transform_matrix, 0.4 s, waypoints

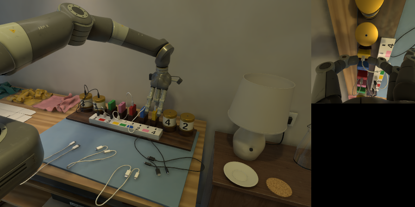R 799 -139 180, 12 2 -99, -99 -2 -12, 22, tips 0 -23 158, 30 122 159, 0 22 160, -30 124 157. Base. Camera -74 -423 627, 84 30 -45, 35 -93 4
matrix: 0.018 -0.993 0.119 0.799 -1.000 -0.015 0.023 -0.139 -0.021 -0.120 -0.993 0.180; gripper: 0.022; thumb: 0.000 -0.023 0.158; index: 0.030 0.122 0.159; middle: 0.000 0.022 0.160; ring: -0.030 0.124 0.157
base: 0.000 0.000 0.000

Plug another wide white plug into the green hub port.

matrix: 0.096 -0.984 0.148 0.763 -0.995 -0.096 0.005 -0.106 0.010 -0.147 -0.989 0.221; index: 0.030 0.126 0.156; middle: 0.000 0.021 0.161
